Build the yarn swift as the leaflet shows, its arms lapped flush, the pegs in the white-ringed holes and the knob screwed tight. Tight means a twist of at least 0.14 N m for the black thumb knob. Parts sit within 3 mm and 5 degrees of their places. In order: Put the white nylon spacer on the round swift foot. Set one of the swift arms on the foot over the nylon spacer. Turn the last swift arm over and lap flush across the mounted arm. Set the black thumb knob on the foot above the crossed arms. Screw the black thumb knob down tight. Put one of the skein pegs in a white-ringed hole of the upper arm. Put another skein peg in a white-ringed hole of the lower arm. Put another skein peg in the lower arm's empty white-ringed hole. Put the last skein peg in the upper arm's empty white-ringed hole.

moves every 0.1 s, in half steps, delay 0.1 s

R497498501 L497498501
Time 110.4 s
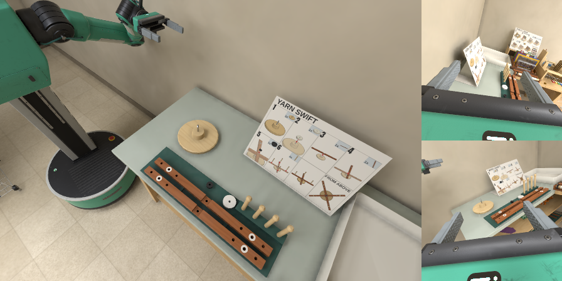C555 R366613306594508533533506406110e261679317 L468587426582508443444487418110e396639525

B501499501
B503496505
B506491509
L495496497 B509486514
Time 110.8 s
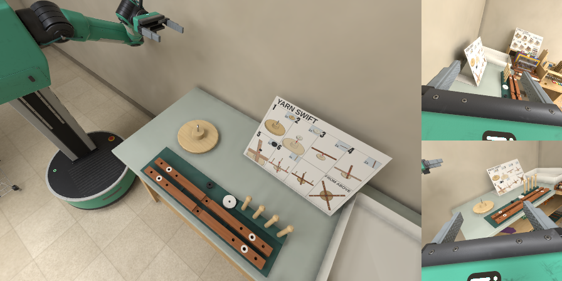C555 R367613306594508534534506406110e261679316 L468587427582508444445486418110e395639525

R496500495 B513482519
B516478524
B519473528
B521469532
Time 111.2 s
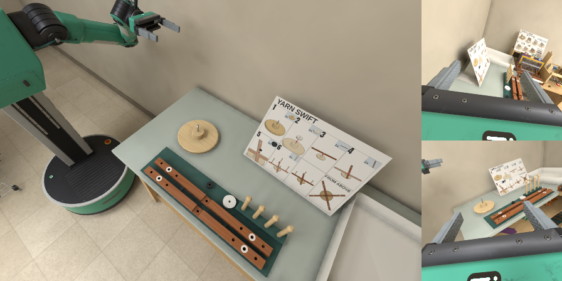C555 R372613300591508540540506408110e265679305 L465587427586508449450487414110e388639522

B524466536
B527463540
B531458544
B533455547
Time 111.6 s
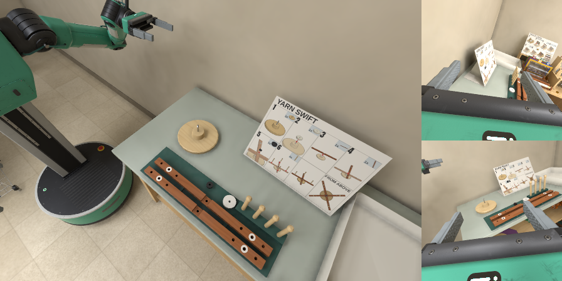C555 R381613292586508550550506413110e274679286 L460587429591508459460486409110e373639514

B535453550
B537450554
B539448557
B541446559
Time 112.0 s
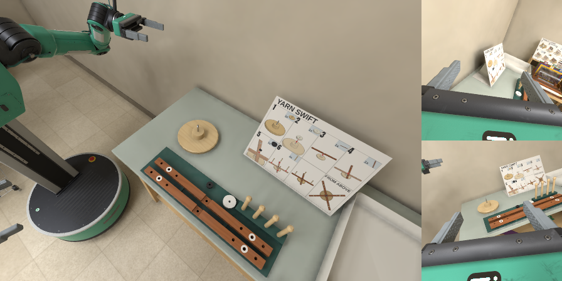C555 R398613281576508565564506424110e296679253 L452587429597508476477486404110e349639496

B542444559
B543443561
B544442563
B544441564
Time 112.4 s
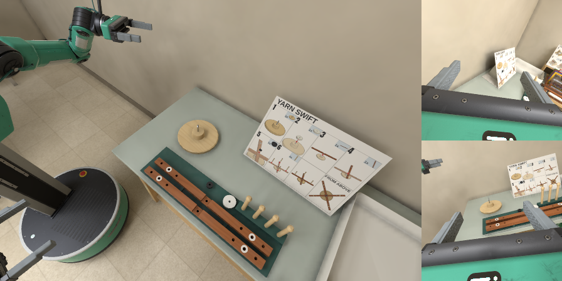C555 R415613273565508576576506435110e316679233 L444587428599508491492487401110e335639481

B545440565
B546440565
B546440564
B545441564
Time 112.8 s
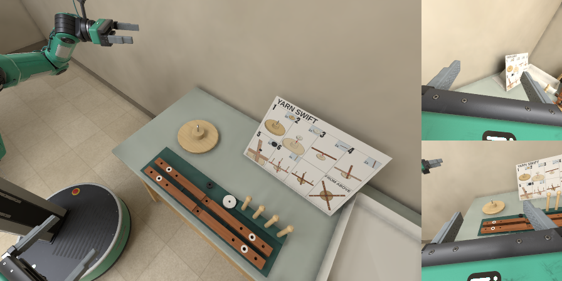C555 R437613267549508587587506451110e347679209 L436587425599508511512487402110e318639456

B544442563
B543443562
L498498499 B542444560
B541445559
